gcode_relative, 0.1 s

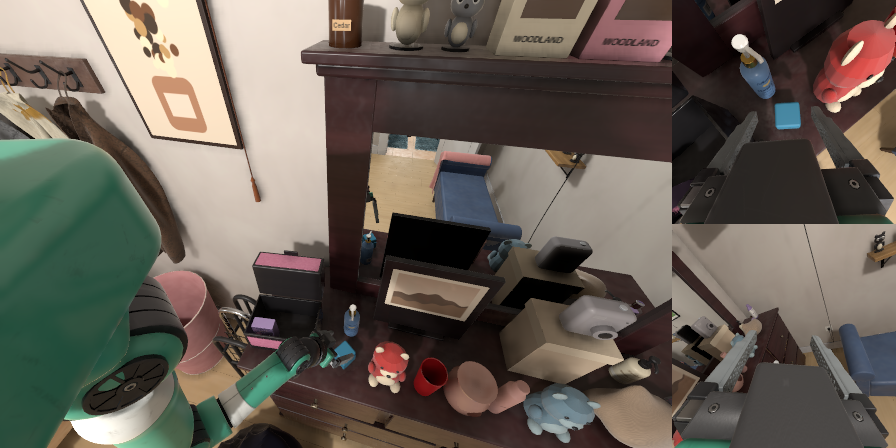R 353 -200 379, 96 0 -27, -15 -84 -52, 80. L 240 392 139, 47 37 -80, 61 -79 -1, 80. Base. Head 86 43. Camera 206 83 938, 5 73 -68, 100 -7 0

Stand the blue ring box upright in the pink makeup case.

T2 G91 G1 X-0.2 Y0.3 Z-2.4 A-0.1 B0.5 C0.1 S79.8
